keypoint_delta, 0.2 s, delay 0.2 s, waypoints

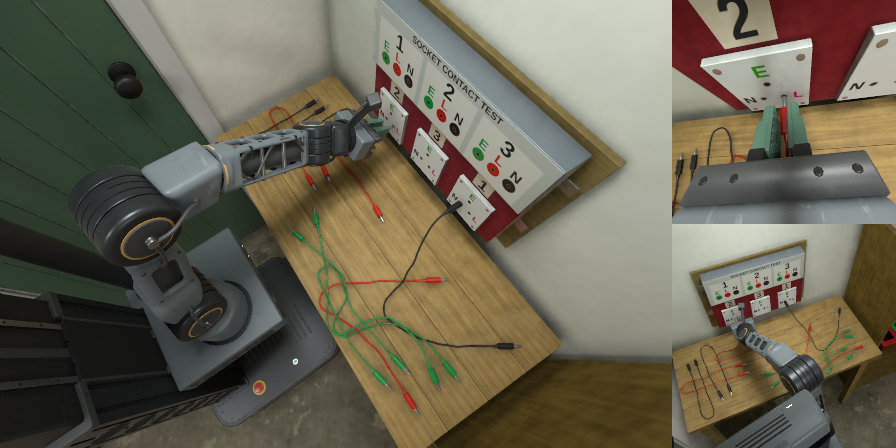R 53 621 463, 72 50 48, 56 0 -83, 12. Base. Camera 1541, -7 93 36, 100 7 0

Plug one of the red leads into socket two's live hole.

R504501503508498491495498510
